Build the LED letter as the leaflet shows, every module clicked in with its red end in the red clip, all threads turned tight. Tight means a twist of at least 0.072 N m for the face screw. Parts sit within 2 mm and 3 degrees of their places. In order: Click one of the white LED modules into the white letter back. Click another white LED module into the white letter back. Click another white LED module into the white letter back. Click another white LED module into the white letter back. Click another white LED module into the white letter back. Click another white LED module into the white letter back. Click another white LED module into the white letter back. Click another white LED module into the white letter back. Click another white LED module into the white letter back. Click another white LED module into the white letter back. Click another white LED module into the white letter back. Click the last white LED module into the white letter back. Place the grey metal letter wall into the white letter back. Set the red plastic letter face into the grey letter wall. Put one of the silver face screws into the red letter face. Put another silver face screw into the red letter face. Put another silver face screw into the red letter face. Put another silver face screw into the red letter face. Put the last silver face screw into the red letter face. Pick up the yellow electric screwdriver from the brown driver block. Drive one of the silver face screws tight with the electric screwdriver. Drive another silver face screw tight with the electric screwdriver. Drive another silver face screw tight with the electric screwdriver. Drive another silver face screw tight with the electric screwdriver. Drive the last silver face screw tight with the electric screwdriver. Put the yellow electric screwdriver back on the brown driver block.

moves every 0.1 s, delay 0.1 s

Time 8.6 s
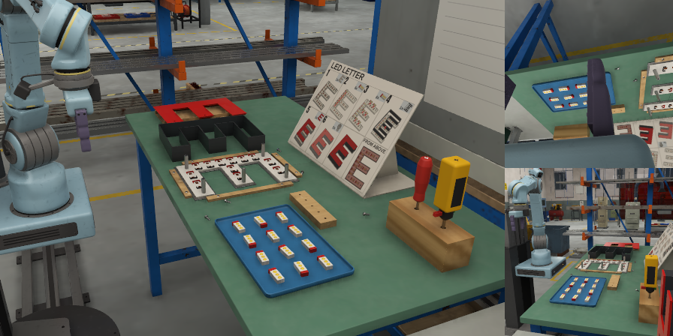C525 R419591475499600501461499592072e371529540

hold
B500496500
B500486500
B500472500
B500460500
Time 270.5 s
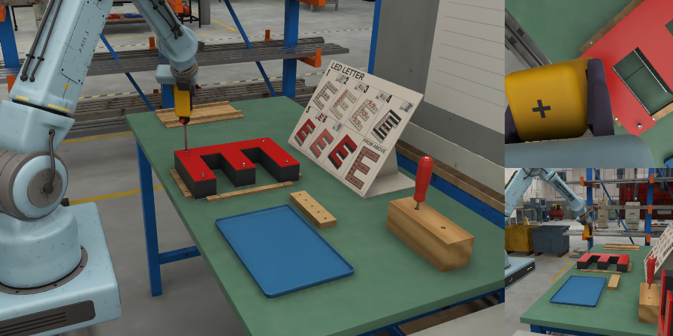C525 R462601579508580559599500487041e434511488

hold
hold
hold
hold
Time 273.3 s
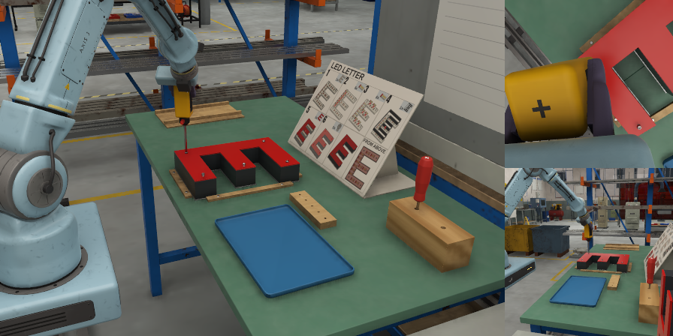C525 R461602579507580559599500489041e434511488

hold
hold
hold
R501504500499499501500
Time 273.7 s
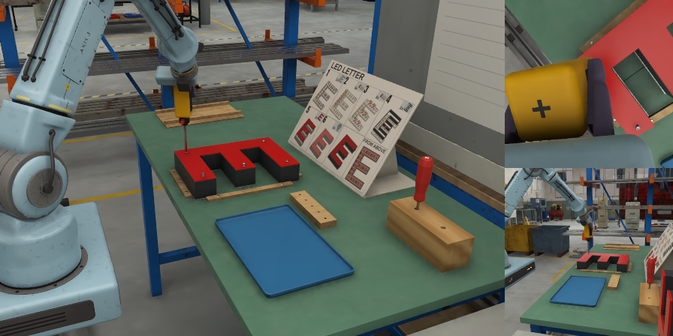C525 R461602579506580559599500490041e435511488

R500502501499496501500
R500501501499496501500
R499500500
R499498500500499500500
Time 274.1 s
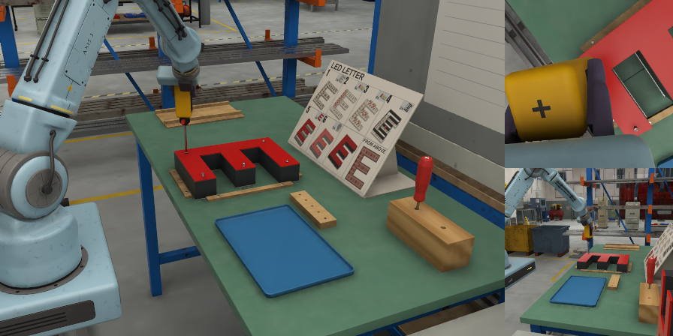C525 R462602580503581559600501494041e437512488

R499495500
hold
hold
hold
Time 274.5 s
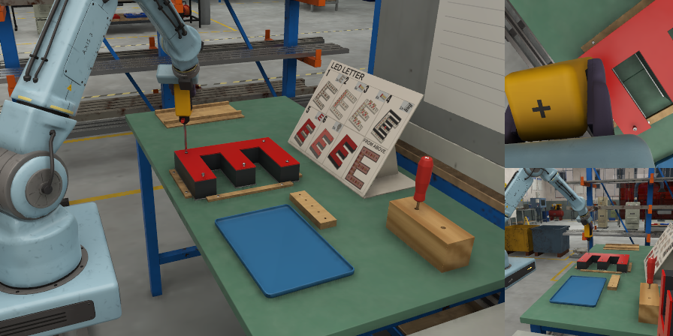C525 R461601580503581559600500495041e436512487

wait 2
R500497499
R501494498
R503489492500497500500
R507487484500494500500
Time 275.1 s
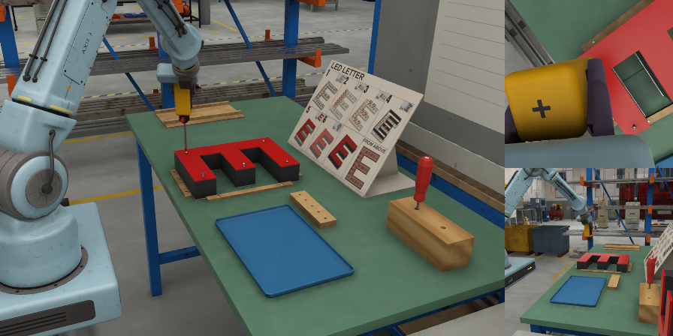C525 R461599579503581559600500495041e436510485

R512490470500489500500
R516495461500485500500e520493470
R519499456500484500500e520494470
R518500455500483501500e520496470
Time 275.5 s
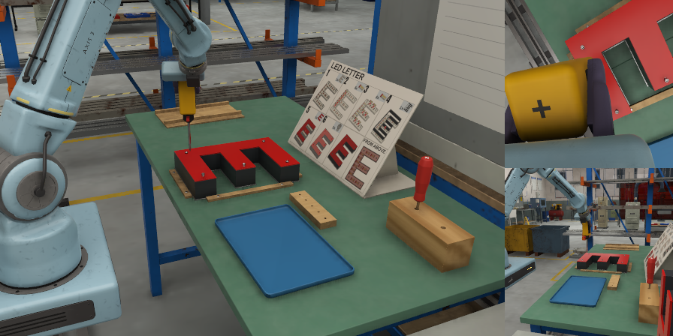C525 R467596566492581559599500513041e444507473

R518500456500483501500e519499471
R518501459500484500500e516500475
R512505470499489500500e513502484
R506509484499494500500
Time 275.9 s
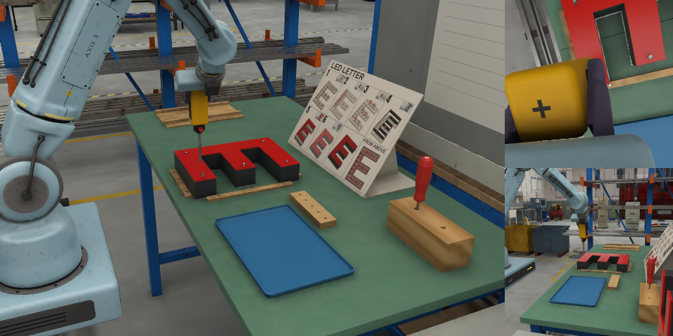C525 R475596548479580556594500535041e451507463

R503508494
R501503498
hold
hold
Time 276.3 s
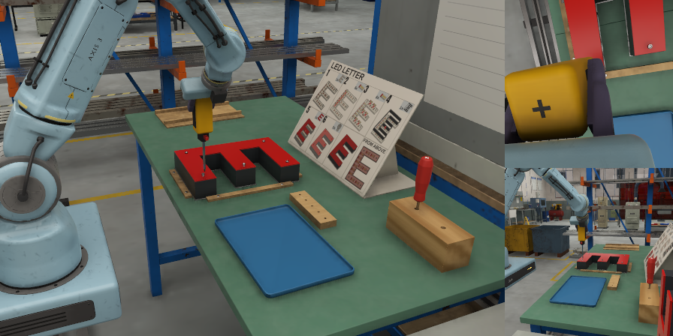C525 R475599545477581554592500539041e452508462

R498500499
R496502498
R497502499
R499501499
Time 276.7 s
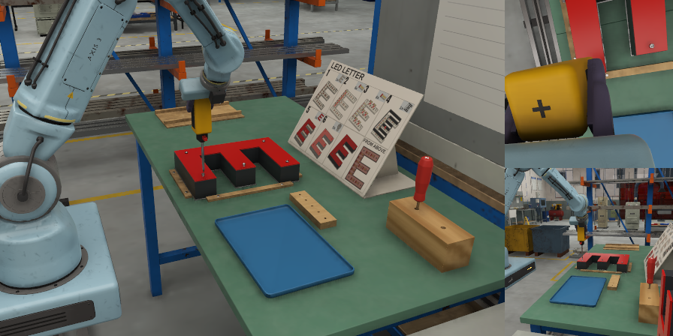C525 R474600545477581554592500539041e452508462

R499501499
R499501499
R500501500
R500501500
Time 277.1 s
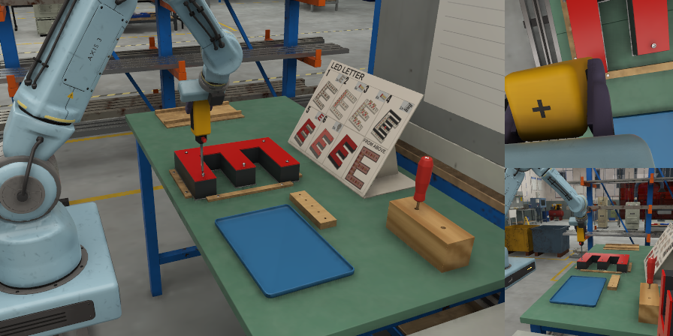C525 R474600545477581555592500539041e453508462

R500501500
hold
hold
R500502499
hold
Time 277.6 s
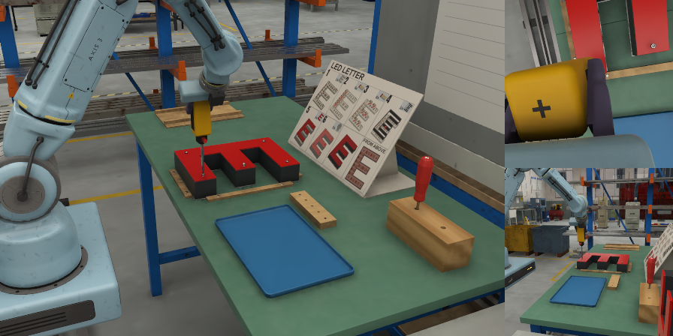C525 R474600545477581555592500539041e453508462

R499503500
R499504500
hold
hold
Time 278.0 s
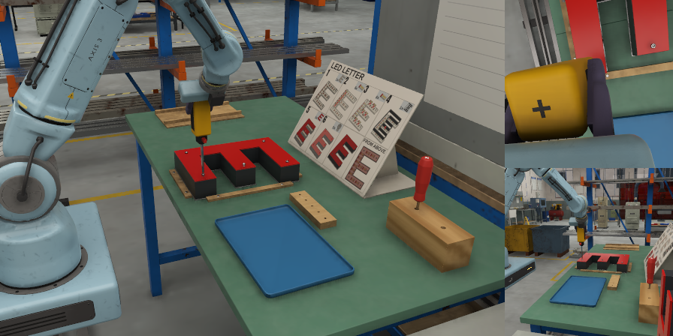C525 R474601545477580555592500539041e453508462

hold
hold
R500504500
R501504501
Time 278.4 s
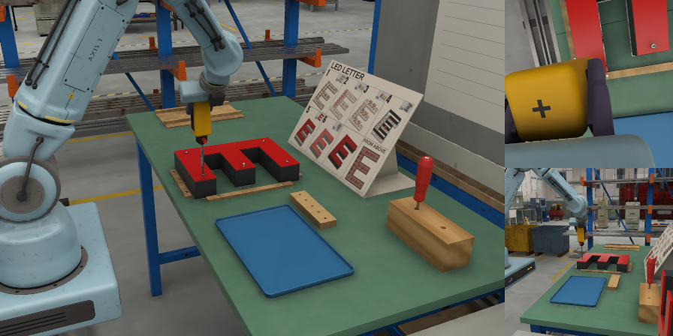C525 R474601545477580555592500539041e453508462

hold
hold
R500504500
hold
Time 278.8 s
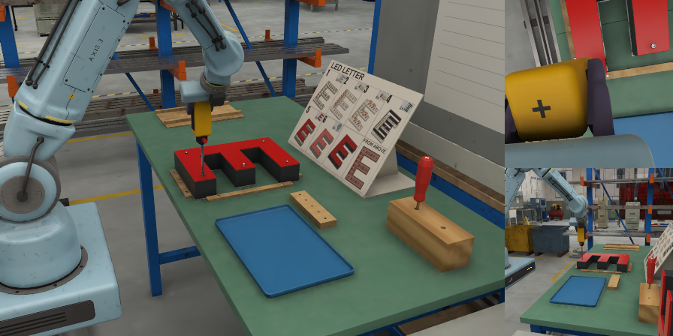C525 R475601545477581555592501539041e453508462

hold
hold
R500504500
hold
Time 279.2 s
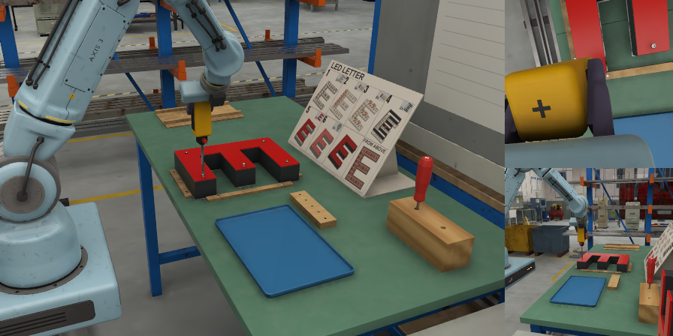C525 R475601545477580555592501539041e453508462

hold
hold
hold
R500504500
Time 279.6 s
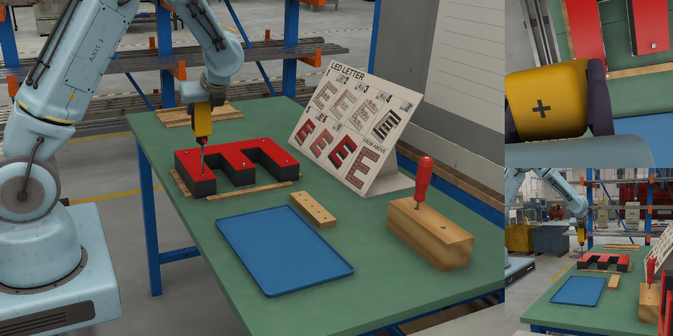C525 R475601545477580555592501539041e453508462

hold
hold
hold
hold
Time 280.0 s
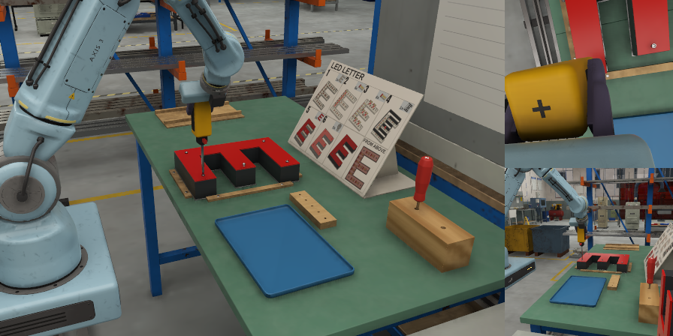C525 R475601545477580555592501539041e453508462

R500504500
hold
hold
hold
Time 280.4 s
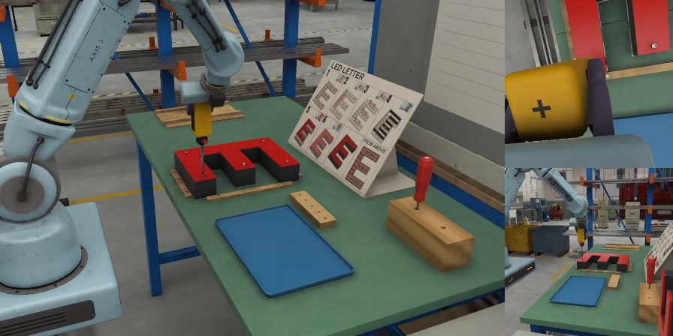C525 R475601545477580555592501539041e454508462

hold
R499504501
hold
R500504500
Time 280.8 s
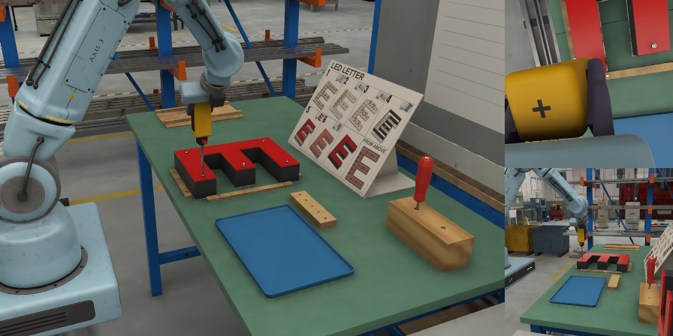C525 R474601545477581554592500539041e453508463

R500504500
hold
hold
hold
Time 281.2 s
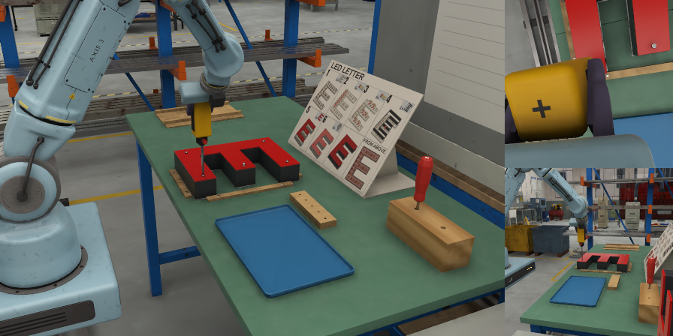C525 R474601545477581554592500539041e454508463

hold
hold
R500504500
hold
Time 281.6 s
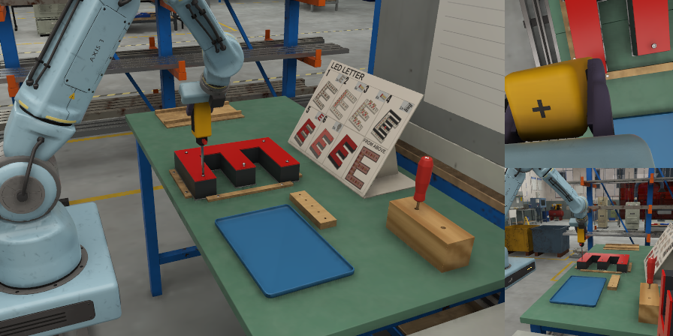C525 R474602545477581554592500539041e454509463

hold
hold
hold
hold
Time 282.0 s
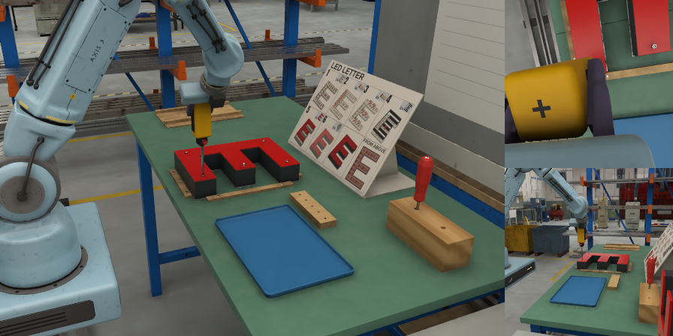C525 R474602545476580554592500539041e454509463

hold
hold
R500504500
R500505500
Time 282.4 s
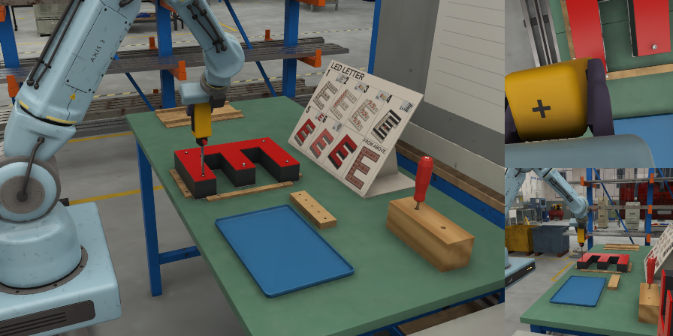C525 R474602545476580554592500540041e454509463

hold
hold
hold
R500503501500499500500
R499501501500496500500
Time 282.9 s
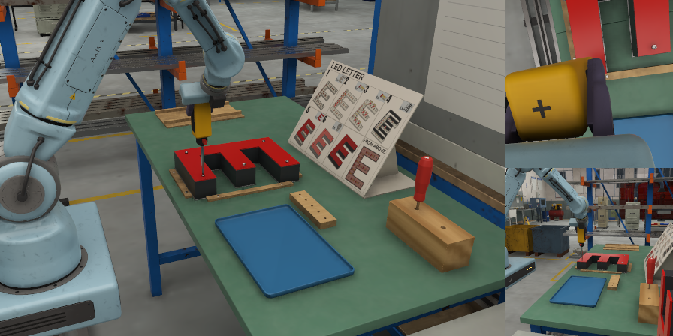C525 R474602545475580554591500541041e454509463

R499500501500496500500
R499499501500497500500
R500496501
R500494500
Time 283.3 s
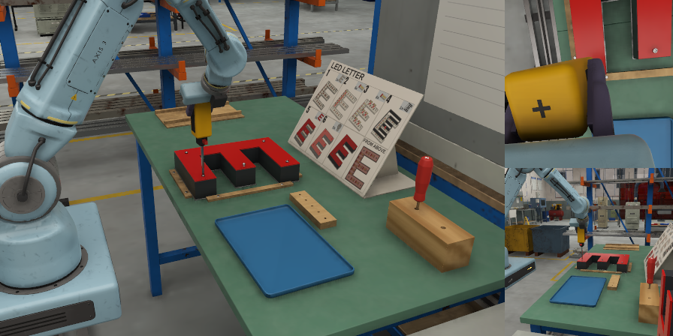C525 R474601545473581552589501545041e455509463

R500495500
hold
hold
hold
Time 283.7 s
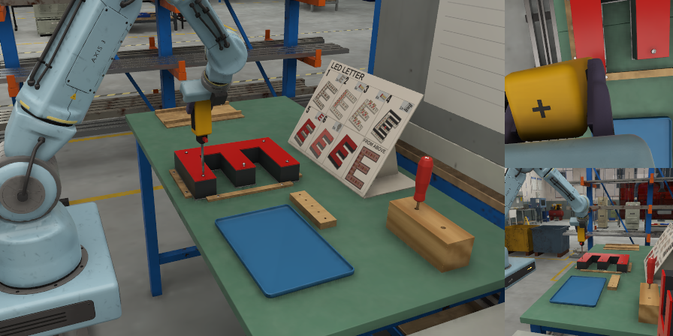C525 R474600545473580553589500545041e454509463

R500497499
R501494500500501500500
R509490504500508500500
R520488509500517501500
R534491515500529501500
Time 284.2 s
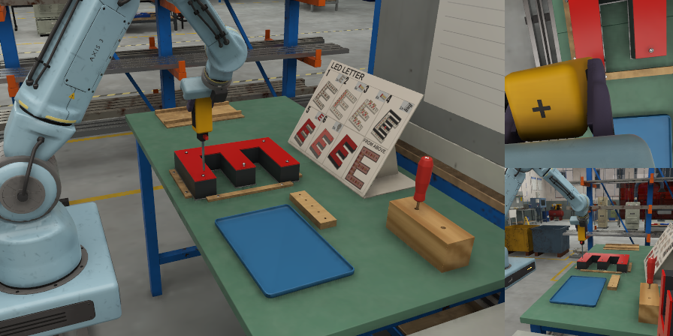C525 R477598546477581555593501538041e452508463

R544495519500537500500
R545498519500539500500
R544499517501538500500
R533502512501528499500
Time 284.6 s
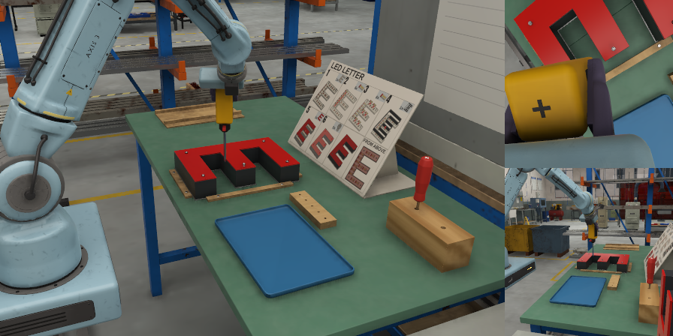C525 R495596554507581558599501485041e448509473

R521507508500518499500
R510507503500509500500
R503502501
R501500499500501500500
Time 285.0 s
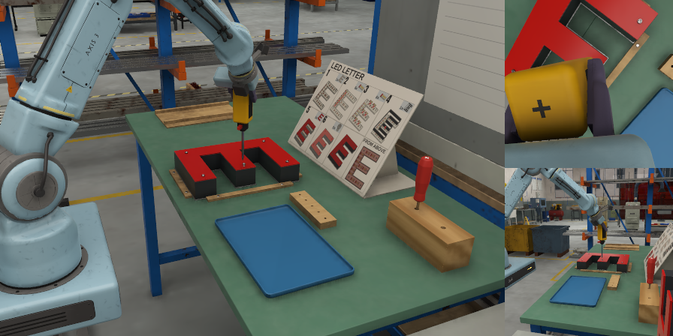C525 R503599557522581555593501463041e446511479

hold
R499500500
hold
hold
R499501499
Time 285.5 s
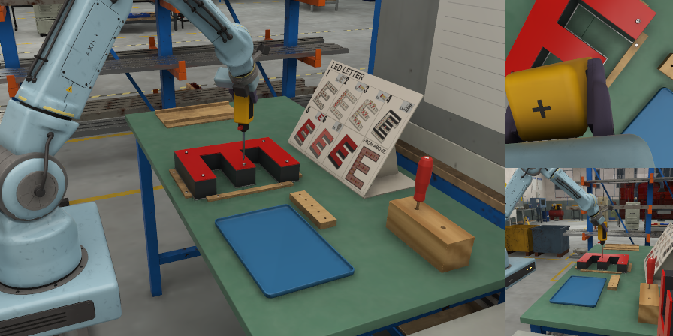C525 R503599557522581555593500462041e446511479

R499503497
R500503498
hold
R500501500
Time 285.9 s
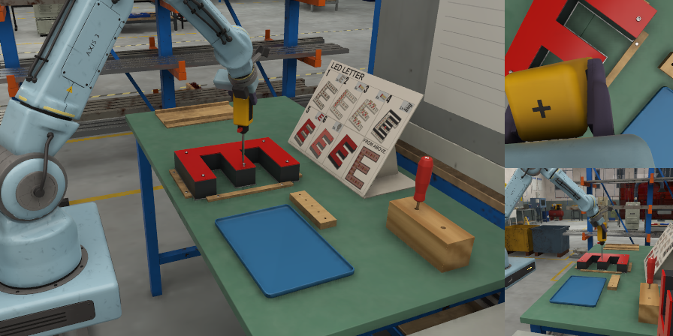C525 R503600557522581555593500462041e447511479

R500501499
R500501499
hold
hold
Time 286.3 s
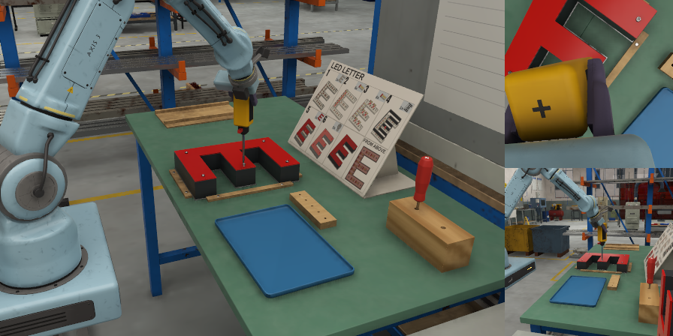C525 R503600556522580555593500462041e447511478

R500502500
R500503500
R500504500
R499505500
hold
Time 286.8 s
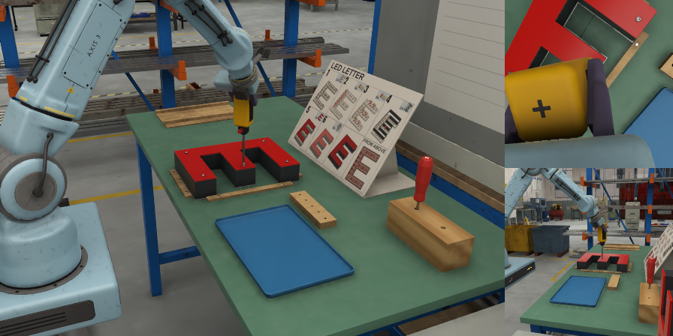C525 R503600556522580556593500462041e448511478

hold
hold
hold
hold
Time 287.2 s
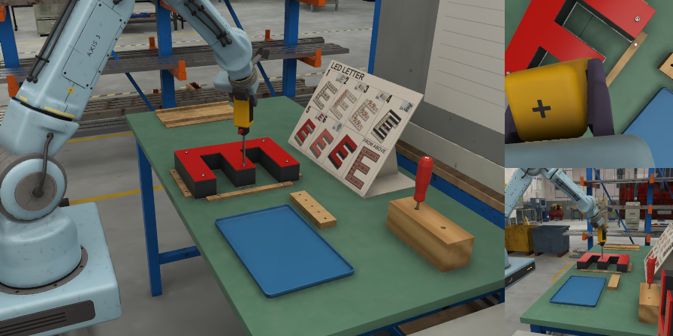C525 R503601556523580555593500462041e447511478

hold
R500504500
R501505500
hold
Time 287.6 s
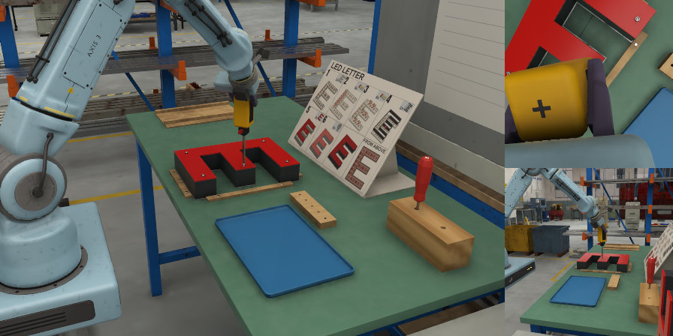C525 R503601556522580555593500462041e448512478

hold
hold
hold
hold
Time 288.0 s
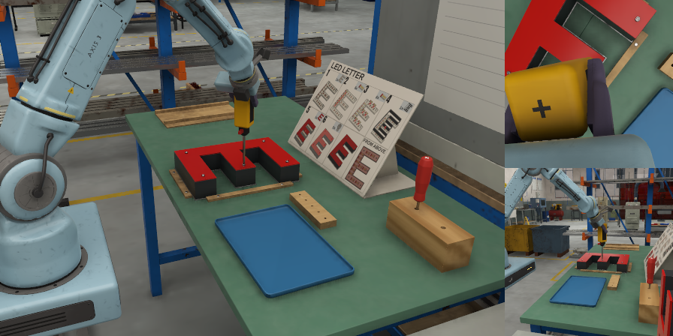C525 R504601556522580555593500462041e448512478

R500505500
hold
hold
hold
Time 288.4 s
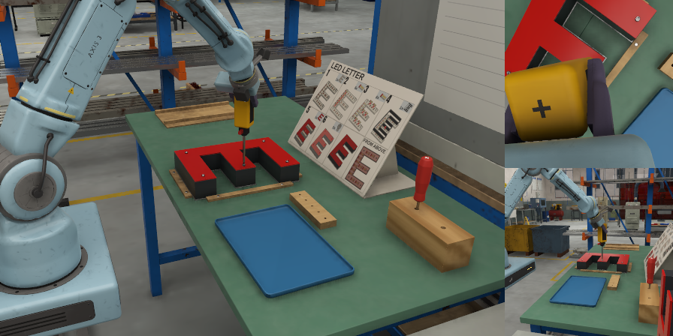C525 R504601556522580556593501462041e448512478

hold
hold
hold
R500505501
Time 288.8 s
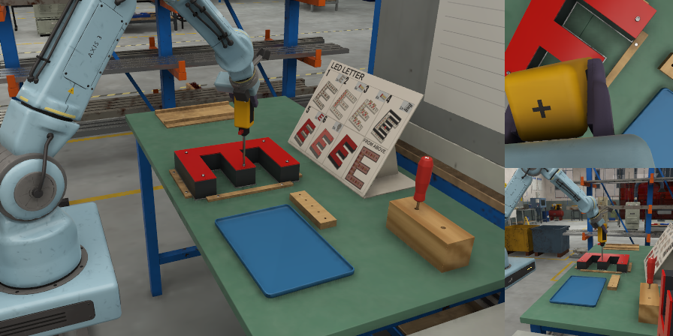C525 R504601556522580556593501462041e448512478

hold
hold
hold
hold
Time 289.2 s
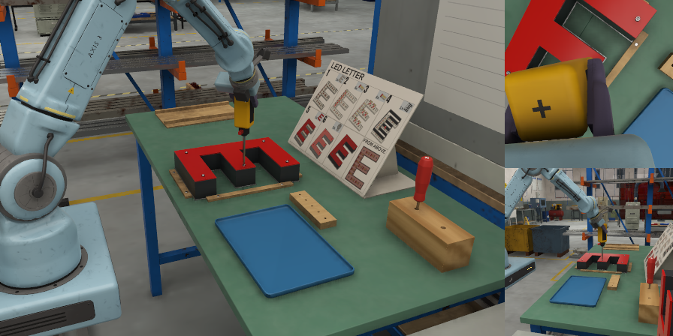C525 R504601556522580555593501462041e448512478

R499505500
hold
hold
hold
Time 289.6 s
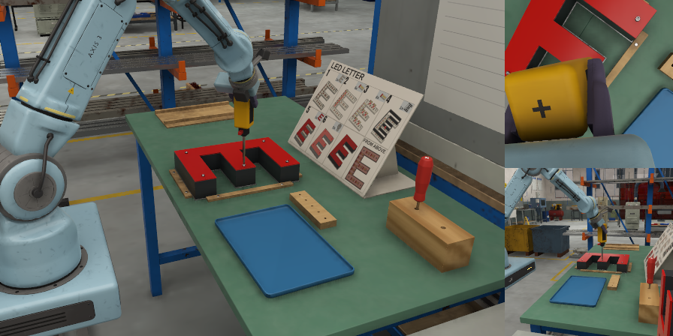C525 R503601556522580555593500462041e448512478

R500505501
hold
hold
hold
